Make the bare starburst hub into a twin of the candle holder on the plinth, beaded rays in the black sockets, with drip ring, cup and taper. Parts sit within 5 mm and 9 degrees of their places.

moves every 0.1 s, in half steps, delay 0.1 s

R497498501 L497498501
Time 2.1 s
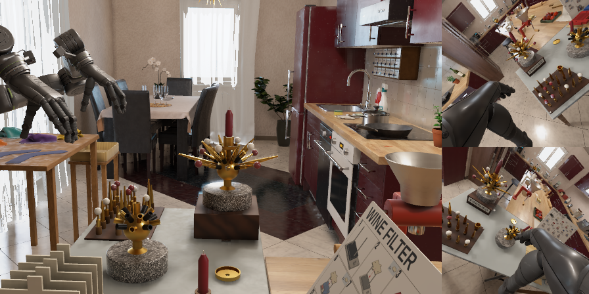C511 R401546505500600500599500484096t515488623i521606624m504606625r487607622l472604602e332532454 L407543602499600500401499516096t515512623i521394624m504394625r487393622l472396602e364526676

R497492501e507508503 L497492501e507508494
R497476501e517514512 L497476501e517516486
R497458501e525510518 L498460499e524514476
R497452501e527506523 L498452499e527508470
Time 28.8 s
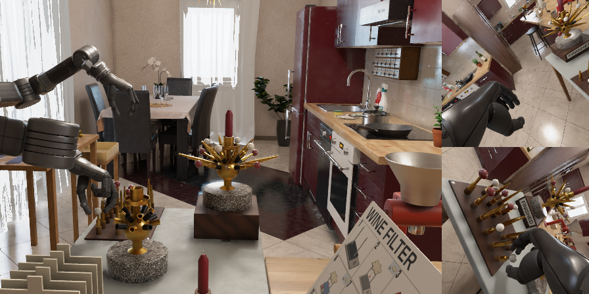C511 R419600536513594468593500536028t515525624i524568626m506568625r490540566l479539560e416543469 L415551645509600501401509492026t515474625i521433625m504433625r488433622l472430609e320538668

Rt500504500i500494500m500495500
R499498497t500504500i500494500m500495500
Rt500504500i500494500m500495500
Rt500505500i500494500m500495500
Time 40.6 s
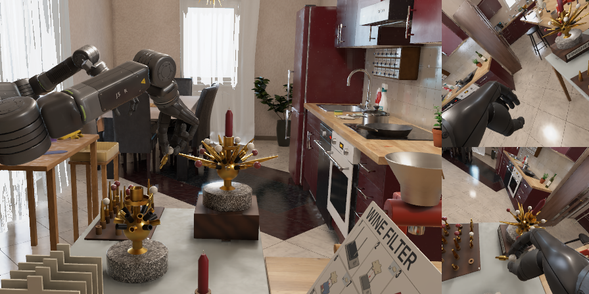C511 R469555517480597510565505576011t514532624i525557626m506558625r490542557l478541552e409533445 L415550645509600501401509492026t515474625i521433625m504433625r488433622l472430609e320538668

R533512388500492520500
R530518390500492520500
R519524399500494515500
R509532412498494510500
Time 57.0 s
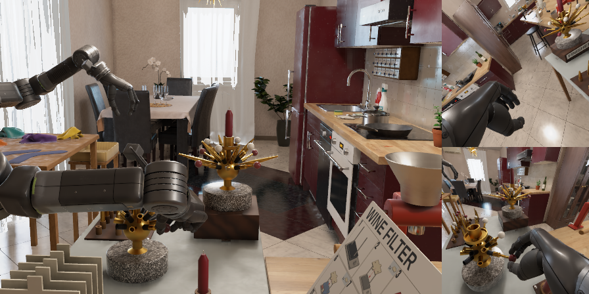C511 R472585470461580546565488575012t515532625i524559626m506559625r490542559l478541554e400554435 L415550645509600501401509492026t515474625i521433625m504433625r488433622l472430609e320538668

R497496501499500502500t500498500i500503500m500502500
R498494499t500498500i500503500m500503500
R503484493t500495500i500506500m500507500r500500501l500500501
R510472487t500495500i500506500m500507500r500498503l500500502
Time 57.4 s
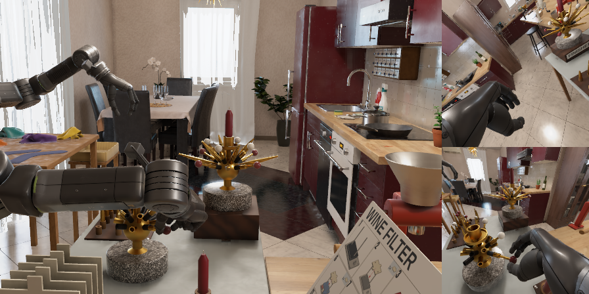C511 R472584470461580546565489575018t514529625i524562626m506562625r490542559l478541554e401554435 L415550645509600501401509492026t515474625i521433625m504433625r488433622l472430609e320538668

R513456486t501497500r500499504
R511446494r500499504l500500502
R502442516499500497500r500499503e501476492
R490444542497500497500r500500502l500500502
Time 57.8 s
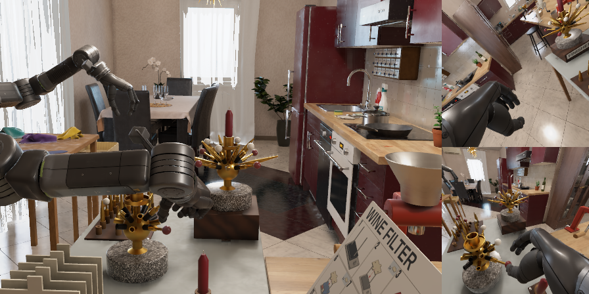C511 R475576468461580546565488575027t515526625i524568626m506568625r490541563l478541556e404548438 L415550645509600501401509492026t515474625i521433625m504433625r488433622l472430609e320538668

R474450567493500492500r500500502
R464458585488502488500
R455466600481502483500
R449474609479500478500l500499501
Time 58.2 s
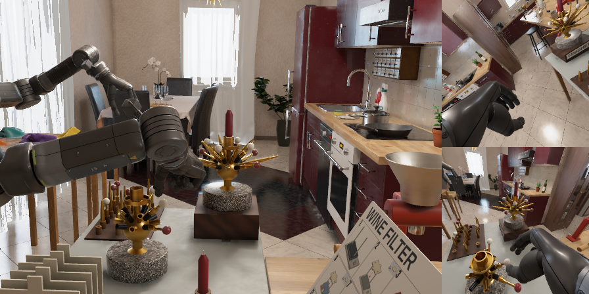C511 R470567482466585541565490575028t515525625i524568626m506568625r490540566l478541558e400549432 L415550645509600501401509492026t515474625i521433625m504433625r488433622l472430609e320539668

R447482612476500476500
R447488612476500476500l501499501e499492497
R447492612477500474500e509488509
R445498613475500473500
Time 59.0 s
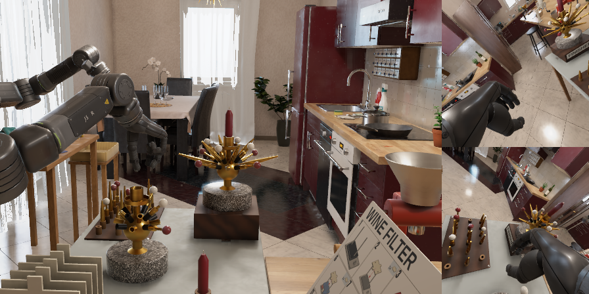C511 R451566525499600507562495578028t515525625i524568626m506568625r490540566l478539560e403547436 L415550645509600501401509492026t515474625i521433625m504433625r488433622l472430609e320538668

R448524606475502473500
R448530606475500473500
R450538602476500476500e536498610
R450546596479500479500e526502613
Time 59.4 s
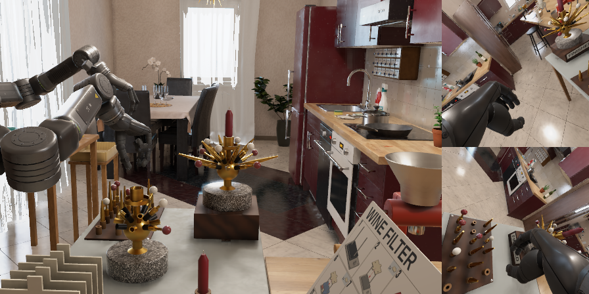C511 R441572547516598489562498578028t515525625i524568626m506568625r490540566l478539560e412547454 L415551645509600501401509492026t515474625i521433625m504433625r488433622l472430609e320538668

R457558586483502484500e515514603
R462570575490500489500
R473576549494500493500
R484572526
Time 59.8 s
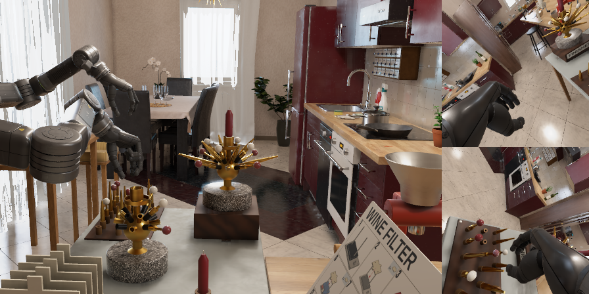C511 R434584563526594479563500578028t515525625i524568626m506568625r490540566l478539560e415550475 L415551646509600501401509492026t515474625i521433625m504433625r488433622l472430609e320538668

R494558508
R497542501
R499524497
hold
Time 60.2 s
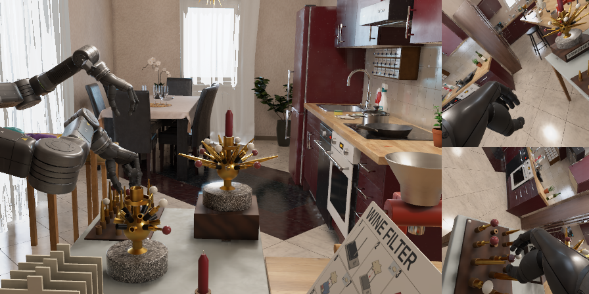C511 R432595566527594478563500578028t515525625i524568626m506568625r490540566l478539560e414557479 L415550645509600501401509492026t515474625i521433625m504433625r488433622l472430609e321538668

hold
hold
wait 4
R500498496
hold
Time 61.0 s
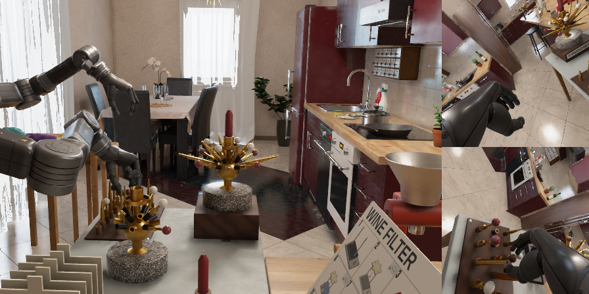C511 R433596566527594478563500578028t515525625i524568626m506568625r490540566l478539560e413557478 L415550645509600501401509492026t515474625i521433625m504433625r488433622l472430609e320538668

hold
hold
Rt500506500i500494500m500495500
hold
Rt500506500i500494500m500495500
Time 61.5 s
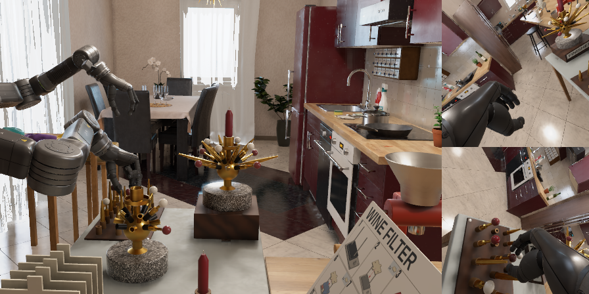C511 R433596566527594478563500578022t515528625i524565626m506565626r490540566l478539560e413557478 L415550645509600501401509492026t515474625i521433625m504433625r488433622l472430609e320538668

Rt500505500i500494500m500494500
R499498497500502500500t500505500i500494500m500495500
Rt500500499m500494500
Rt500505498i499498499m500498499l500500499
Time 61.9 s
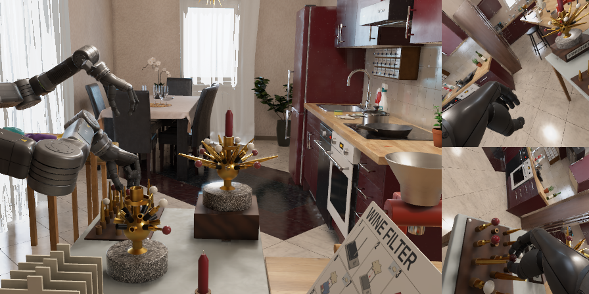C511 R433596565527594478563500577013t515532625i524559626m506560626r490540566l478539560e413557478 L415550645509600501401509492026t515474625i521433625m504433625r488433622l472430609e320538668

Rt501511497i499497498m500497498r500500497l500500497
Rm500499498l501500497
Rm500497498r500500497
Ri499495499m500495498r500500497l501501498
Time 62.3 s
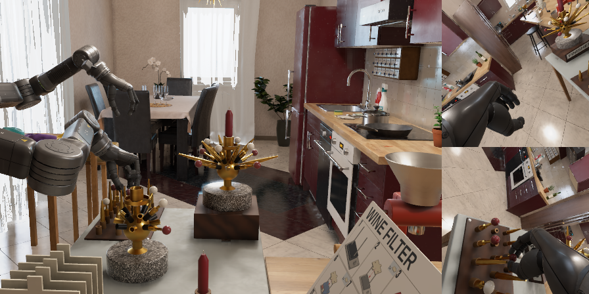C511 R433596565526594478564500577012t515534624i524559626m507561626r490540563l479539557e413557478 L415551645509600501401509492026t515474625i521433625m504433625r488433622l472430609e320538668

R497494497t501508498l500500498
R497482497r500500497l500500498
R499468497r500500497l500500498
R499458497
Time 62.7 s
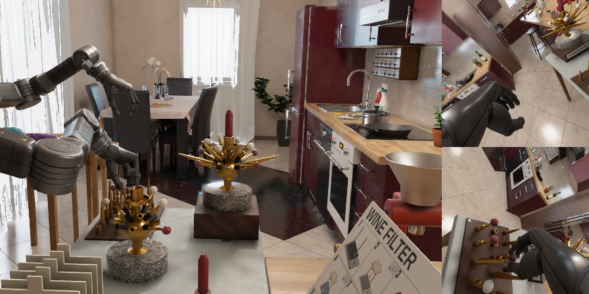C511 R433594565526594478563500577011t515533625i524559626m507560625r490540560l479540555e414557478 L415550645509600501401509492026t515474625i521433625m504433625r488433622l472430609e320538668

R500452496m499496498r500501498l500501498e508470501
R505446489503498499500
R512440479508498497500
R514432465518498495500r499501499l500501499
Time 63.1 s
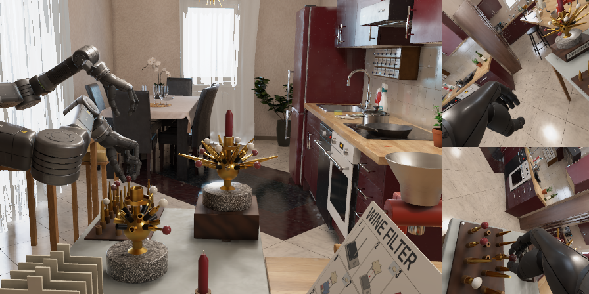C511 R434584564527594479563499578011t515533625i524559626m506560625r490541558l478541552e415552478 L415551645509600501401509492026t515474625i521433625m504433625r488433622l472430609e320538668

R512428453526496490500
R511434450532494488500
R510446449536494488500
R506456452536496488500
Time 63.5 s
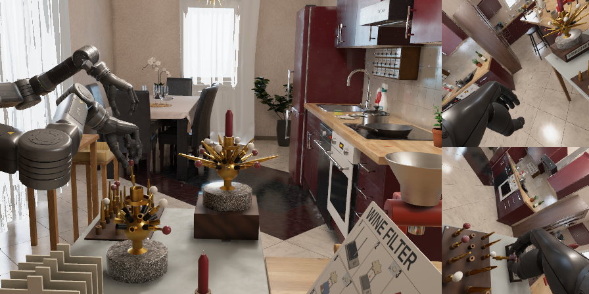C511 R437571557534594498560480578011t515533625i524559626m506560625r490542557l478542552e414550464 L415550645509600501401509492026t515474625i521433625m504433625r488433622l472430609e320538668

R504462451537496486500
R501466450537496486500e456518408
R500470447537496486500e448516406
R499472443537498486500e441516408
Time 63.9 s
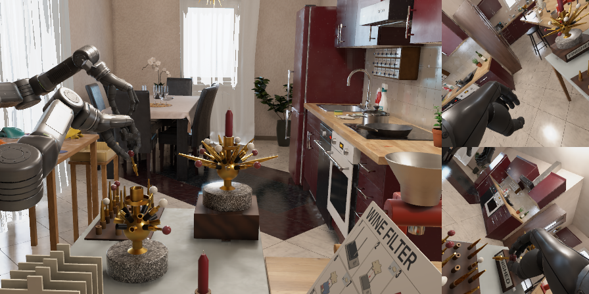C511 R438564548542588523555455571011t515533625i524559626m506560625r490542557l478542552e407553446 L415550645509600501401509492026t515474625i521433625m504433625r488433622l472430609e320538668

R499476438537500486500
R497478433537500486500
R494480430537502486500
R492486424537504486500
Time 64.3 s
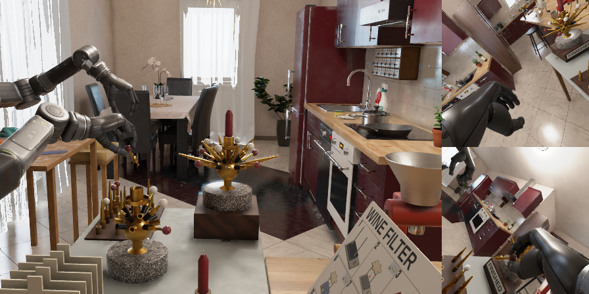C511 R438558537550574544549434557011t515533625i524559626m506560625r490542557l478542552e393557427 L415550645509600501401509492026t515474625i521433625m504433625r488433622l472430609e320538668

R491490422535504485500
R491496428530504487500e412498438
R489502436525506489500e424496455
R491504443524506491500
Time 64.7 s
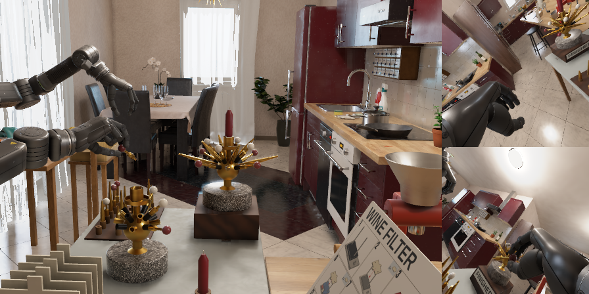C511 R437556522558558557543418538011t515533625i524559626m506560625r490542557l478542552e375558412 L415550645509600501401509492026t515474625i521433625m504433625r488433622l472430609e320538668

R490506445520508494500t500509497i499495498m500497499r500501499
R491510443518510495500
R490512445516510494500
R489514442518510495500
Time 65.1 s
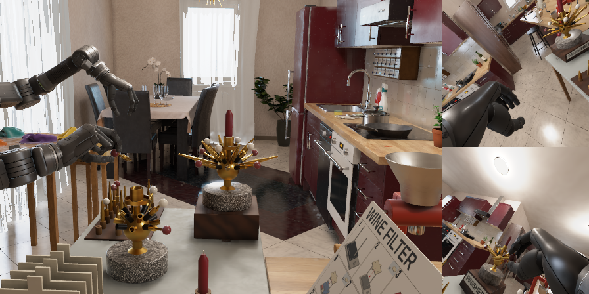C511 R435557511564547561541412525011t515533624i524559626m506560625r490542556l478542551e361559406 L415550645509600501401509492026t515474625i521433625m504433625r488433622l472430609e320538668

R485520427520516496500e379586516
R479528410520522496500e347610543
R475538399517528497500e328620574
R476546397513532499500e335612603
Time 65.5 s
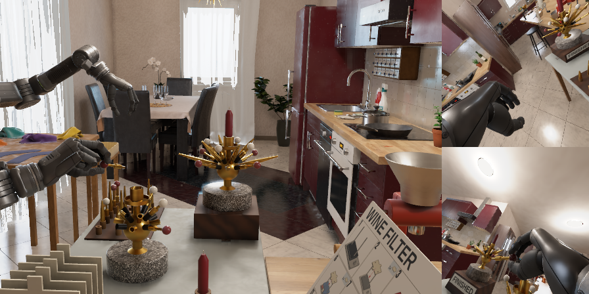C511 R431561496572536559540409508011t514533624i524559625m506560625r490543556l478542551e338574409 L415550645509600501401509492026t515474625i521433625m504433625r488433622l472430609e320538668

R476550403509534504500e354590619
R476554408506532507500e377570627
R482554419503526508500e409562634
R486556428501520507500
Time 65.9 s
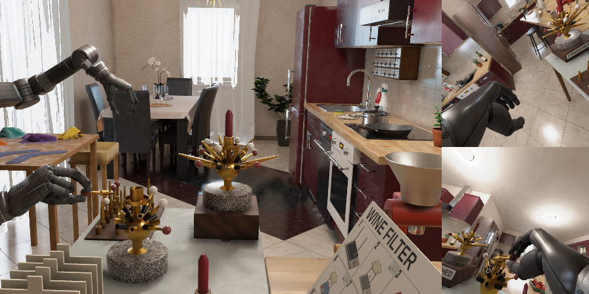C511 R426571476583536544542410494011t514533624i524559625m506560625r490543556l478542551e308593431 L414550645509600501401509492026t515474625i521433625m504433625r488433622l472430609e320538668

R492552444499514506500
R498544462501508503500t502508498
R508532482
R516522498
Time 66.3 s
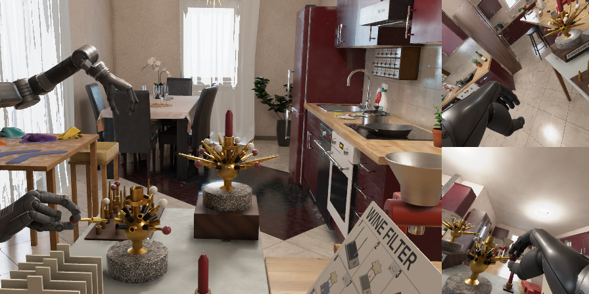C511 R425581466585538537544411490011t515533624i524559625m506560625r490543556l478542551e299602454 L414550645509600501401509492026t515474625i521433625m504433625r488433622l472430609e320538668

R515512505e510502493
R509506504499500502500e503498488
Re500498491
hold
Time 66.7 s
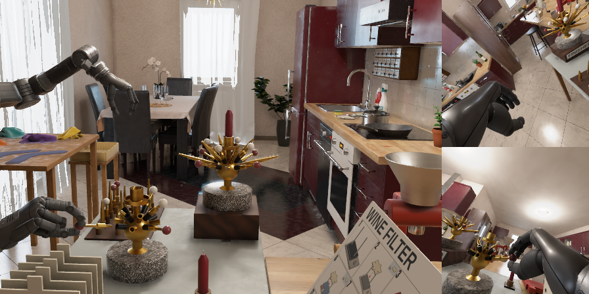C511 R427584466585538536545411490011t515533624i524559625m506560625r490543556l478542551e301604456 L414550645509600501401509492026t515474625i521433625m504433625r488433622l472430609e320538668

hold
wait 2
R504502500
hold
hold
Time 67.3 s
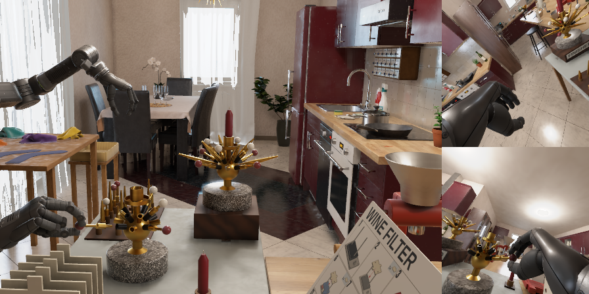C511 R427584467585539536545411490011t515533624i524559625m506560625r490543556l478542551e301604455 L414550645509600501401509492026t515474625i521433625m504433625r488433622l472430609e320538668

hold
R503498499499506497500
R504498502499508497500
R508500506
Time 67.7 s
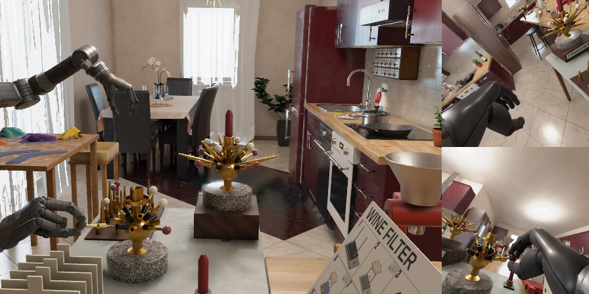C511 R427584467586538534544411489011t515533624i524559625m506560625r490543556l478542551e302604456 L414550645509600501401509492026t515474625i521433625m504433625r488433622l472430609e320538668

R511502509500502500500
R512504508500502500500
R512506508
R515506511
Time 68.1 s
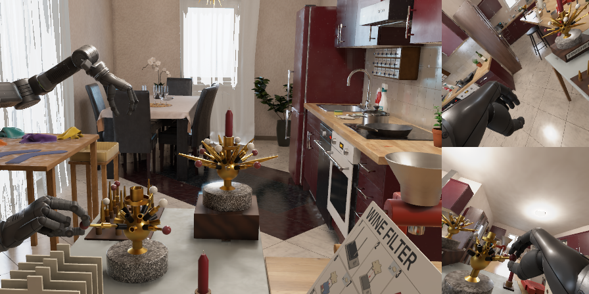C511 R429584468587538532543410489011t515533624i524559625m506560625r490543556l478542551e302605457 L414550645509600501401509492026t515474625i521433625m504433625r488433622l472430609e320538668

R516506514
R517504512t502506499i499496499m500498500r500500501
R513504510l501499501
R509502504t502507498r500500502
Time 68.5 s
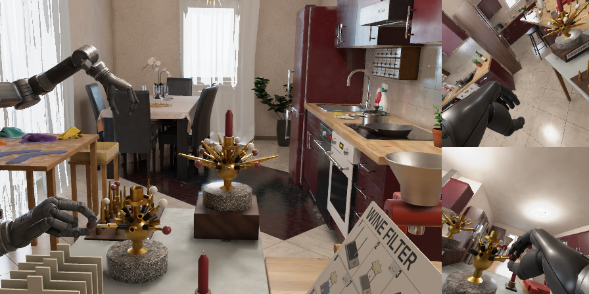C511 R432585471587538532543410489012t515533625i524559626m506560626r490542557l478542552e305606457 L414550645509600501401509492026t515474625i521433625m504433625r488433622l472430609e320538668

Rl501499501
hold
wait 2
Rt501505499i499497499m500498499l500500501
R502500501498500499500t500502500i500499500m500499500l500500501
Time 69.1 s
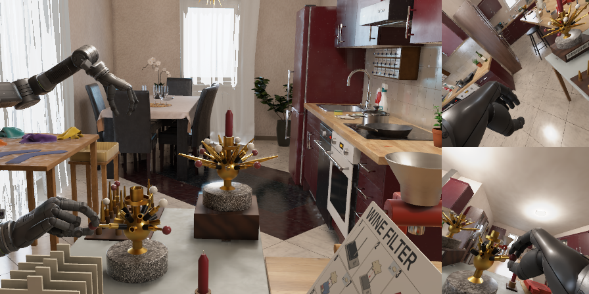C511 R432585471587538532543410489011t516533624i524559626m506560626r490542558l479540553e306606457 L414550645509600501401509492026t515474625i521433625m504433625r488433622l472430609e320538668

Rt500499500i500501500m500501500l500500499
R503500499502500501500t500499500m500502500l500500499
Rt500498500i500502500m500502500
R501500498t500498500i500503500m500503500
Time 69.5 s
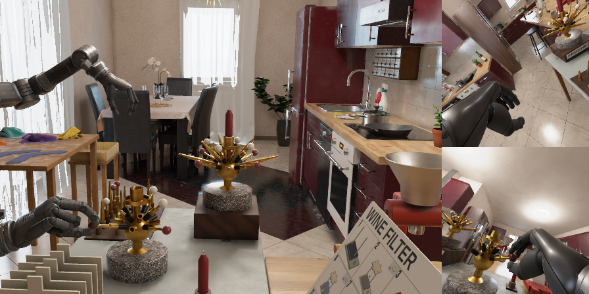C511 R432585471587537532543410489014t515531625i524560626m506561626r490542558l478541553e306606457 L414550645509600501401509492026t515474625i521433625m504433625r488433622l472430609e320538668

R489496495t500496500i500506500m500505500r500499501l501500501
R478490490m500503500r500498503l500500502
R471486487i500502500r500499504l501498503
R471482487t500501500r500499505l500499505
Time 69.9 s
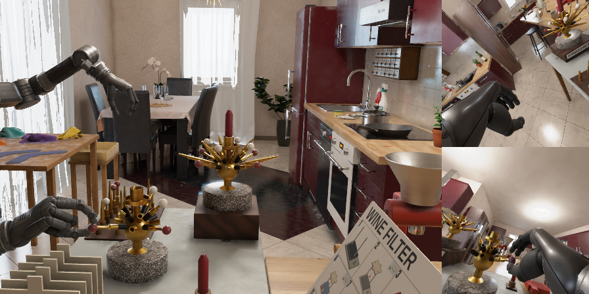C511 R430585471587538533543411488023t515528625i524565626m506566626r490541560l479540554e303605457 L414550645509600501401509492026t515474625i521433625m504433625r488433622l472430609e320538668

R483468490t500501500r500500504
R494450493r500500502
R502438496r500500502l501500502
R503428499
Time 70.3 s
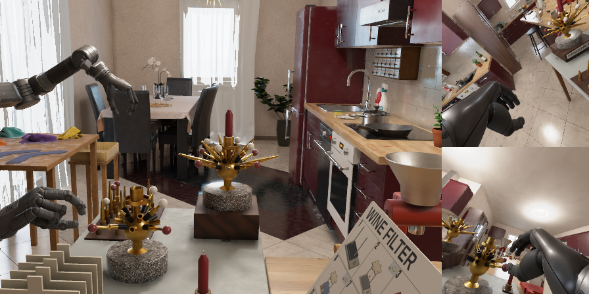C511 R426578469587538532543410489022t515528625i524565626m506565626r490541565l478539558e300599446 L414550645509600501401509492026t515474625i521433625m504433625r488433622l472430609e320538668

R504412500
R506424501
R505458502498500499500
hold
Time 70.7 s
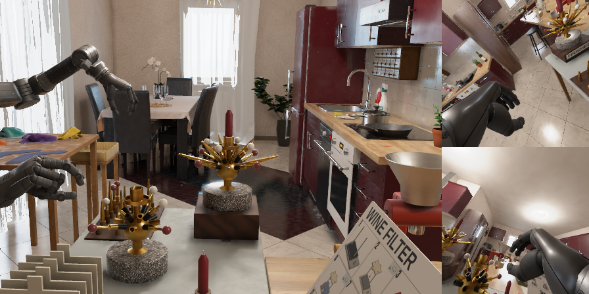C511 R426563468586538533544411488022t515528625i524565626m506565626r490540566l479539560e308576416 L414550645509600501401509492026t515474625i521433625m504433625r488433622l472430609e320538668

R502496501
hold
hold
hold
hold
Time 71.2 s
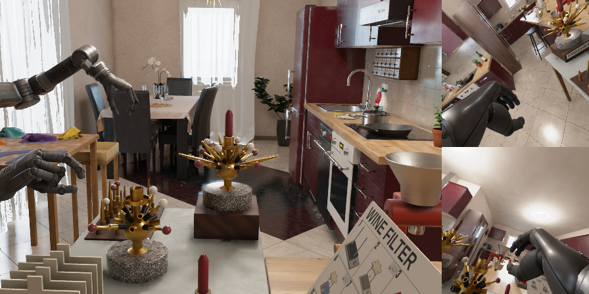C511 R426561469587538533543410489022t515528625i524565626m506565626r490540566l479539560e309575414 L414550645509600501401509492026t515474625i521433625m504433625r488433622l472430609e320538668

R507498508t500498500i500503500m500502500
R516496518
R529496533
R540502547
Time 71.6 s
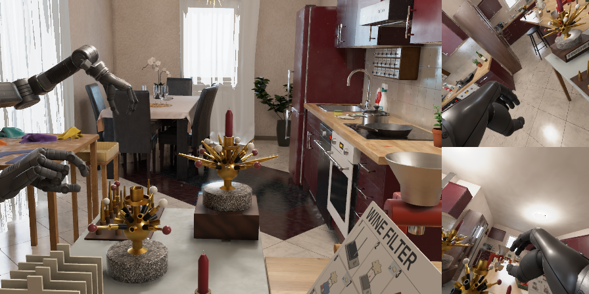C511 R428561471587538533543410489026t515527625i524568626m506567626r490540566l479539560e312575413 L414550645509600501401509492026t515474625i521433625m504433625r488433622l472430609e320538668

R553506563
R560512577e633520501
R559516588e631538526
R554520595e612560553
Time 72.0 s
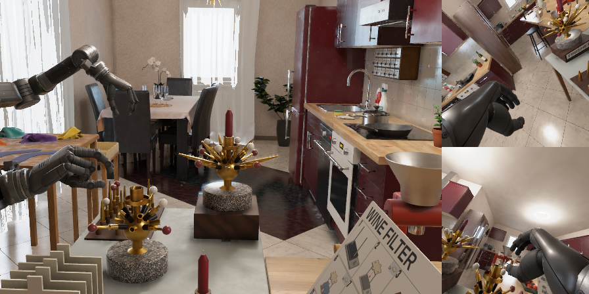C511 R438562484587537532543410489027t515526625i524568626m506567626r490540566l479539560e334577410 L414550645509600501401509492026t515474625i521433625m504433625r488433622l472430609e320538668

R547522600e594576579
R542524607e578580594
R535526608e563576603
R529528610e552568609
